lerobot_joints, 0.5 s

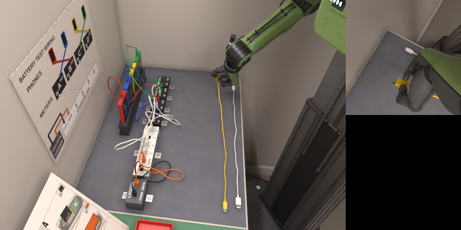R joints -42 28 112 -78 -132, 150 -406 82, 47 -60 -65, -74 14 -66, 4, tips 17 33 106, 18 59 109, 6 45 62, -10 43 55. Torso joints 925. Base. Camera 632 382 824, -24 -64 -73, -94 35 0
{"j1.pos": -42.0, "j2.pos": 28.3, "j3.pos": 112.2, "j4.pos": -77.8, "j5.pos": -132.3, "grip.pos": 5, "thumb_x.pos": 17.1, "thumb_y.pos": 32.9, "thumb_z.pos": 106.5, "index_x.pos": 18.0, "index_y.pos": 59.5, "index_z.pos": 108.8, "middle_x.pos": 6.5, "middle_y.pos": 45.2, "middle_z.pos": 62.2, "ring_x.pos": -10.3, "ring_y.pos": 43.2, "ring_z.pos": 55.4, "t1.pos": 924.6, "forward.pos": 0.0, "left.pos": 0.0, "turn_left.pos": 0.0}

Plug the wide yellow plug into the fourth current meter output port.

{"j1.pos": -43.9, "j2.pos": 32.9, "j3.pos": 114.5, "j4.pos": -65.2, "j5.pos": -120.2, "grip.pos": 0, "thumb_x.pos": 18.1, "thumb_y.pos": 40.9, "thumb_z.pos": 102.5, "index_x.pos": 20.0, "index_y.pos": 50.5, "index_z.pos": 103.8, "middle_x.pos": 6.5, "middle_y.pos": 44.4, "middle_z.pos": 63.0, "ring_x.pos": -10.2, "ring_y.pos": 42.6, "ring_z.pos": 55.5, "t1.pos": 924.6, "forward.pos": 0.0, "left.pos": 0.0, "turn_left.pos": 0.0}
